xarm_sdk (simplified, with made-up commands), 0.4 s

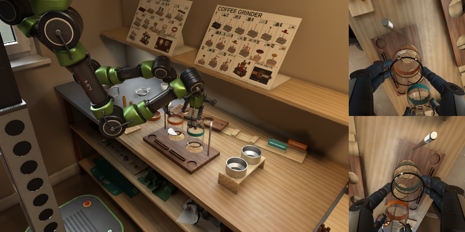R 507 -427 984, 0 0 -100, -93 -37 0, 56, tips 0 -37 145, 12 37 147, -12 37 146. L 504 -300 984, -2 1 -100, 93 -38 -3, 56, tips 0 37 145, 12 -36 146, -12 -36 146. Base. Camera -253 -1091 1623, 59 62 -52, 73 -68 0
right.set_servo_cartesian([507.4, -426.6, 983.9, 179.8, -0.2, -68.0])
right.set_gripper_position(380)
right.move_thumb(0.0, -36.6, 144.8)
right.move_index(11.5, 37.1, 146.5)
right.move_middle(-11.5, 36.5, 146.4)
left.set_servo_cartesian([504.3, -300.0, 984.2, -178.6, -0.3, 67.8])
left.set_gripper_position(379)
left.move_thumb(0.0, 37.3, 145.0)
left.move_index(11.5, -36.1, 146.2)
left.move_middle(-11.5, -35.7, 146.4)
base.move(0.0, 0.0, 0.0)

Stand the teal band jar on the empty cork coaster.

right.set_servo_cartesian([507.0, -426.5, 984.9, 179.8, -0.2, -68.0])
right.set_gripper_position(281)
right.move_thumb(0.0, -14.9, 139.8)
right.move_index(11.5, 17.2, 142.7)
right.move_middle(-11.5, 17.7, 142.5)
left.set_servo_cartesian([507.2, -305.0, 984.8, -179.1, -0.4, 67.3])
left.set_gripper_position(281)
left.move_thumb(0.0, 15.4, 140.6)
left.move_index(11.5, -17.1, 141.8)
left.move_middle(-11.5, -17.6, 142.6)
